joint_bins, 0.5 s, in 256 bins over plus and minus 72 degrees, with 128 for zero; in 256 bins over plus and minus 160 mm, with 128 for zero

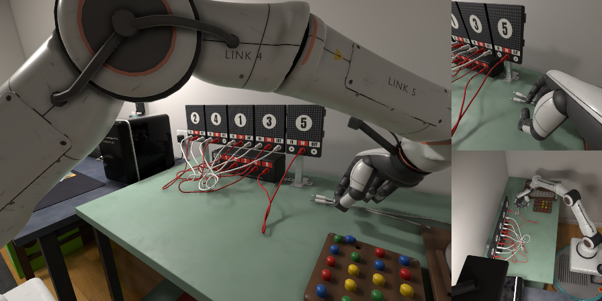R joints 43 44 67 -107 -82 145, 671 -314 813, -4 49 -87, 99 10 1, 4, tips 25 48 154, 25 85 157, 9 62 105, -14 57 94, -31 55 85. Torso joints 328. Base. Camera 131 -386 1097, 77 58 -28, 59 -81 -6

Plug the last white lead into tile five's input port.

123 130 127 129 125 127 7 128 128 128 128 128 128 128 128 128 128 128 128 128 128 128 128 128 128 128
